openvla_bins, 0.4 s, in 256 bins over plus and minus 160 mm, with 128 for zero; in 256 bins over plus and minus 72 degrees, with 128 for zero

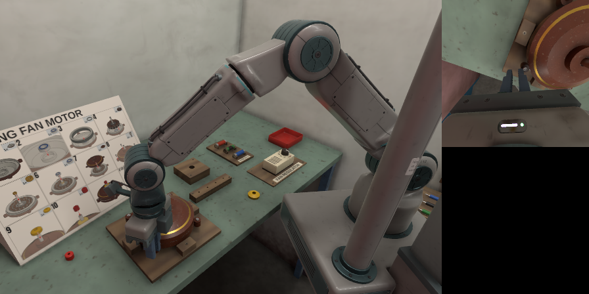R -152 230 633, -5 86 50, 28 -47 84, 12. Camera 590, 5 -86 -51

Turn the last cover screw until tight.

117 125 131 128 128 128 28
